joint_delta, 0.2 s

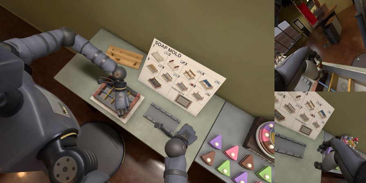R joints 99 87 -124 124 -138 44 -121, 440 -372 198, -1 0 -100, 100 -1 -1, 36, tips 15 21 125, 24 72 126, 6 72 126, -10 40 66, -21 39 59. L joints 56 21 -94 92 110 -50 -77, 313 -75 92, -17 -22 -96, 57 77 -27, 17, tips 15 -25 124, 16 -70 125, 6 -44 73, -10 -40 65, -21 -39 59. Torso joints 877. Base. Camera 200 -334 1054, 25 28 -93, 75 -66 1

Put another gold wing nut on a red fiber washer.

R500500500500499501501500t500500500i500500500m500500500r500500500l500500499 L516513506526497499527495t500499500i500501500m500500501r500500500l500500500 B500500500
